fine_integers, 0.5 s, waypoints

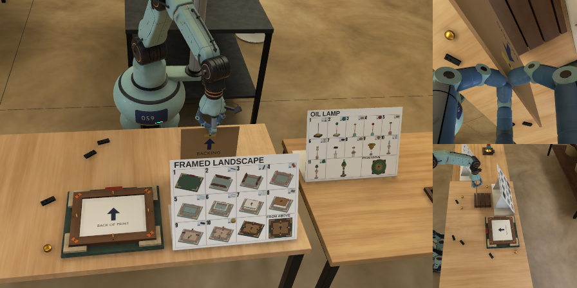R 463 189 208, 1 0 -100, 50 -87 0, 1, tips 0 -7 132, 10 7 132, -6 3 131. Base. Camera 1634 -71 1221, -72 18 -67, 17 98 8
46252,18862,20845,30331,8158,236,63,0,-658,13185,1010,654,13236,-574,269,13131,0,0,0

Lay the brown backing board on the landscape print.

54582,2463,21418,29542,9627,3573,1549,0,1086,11519,-1581,-894,10552,1544,-844,10682,8,-7,0
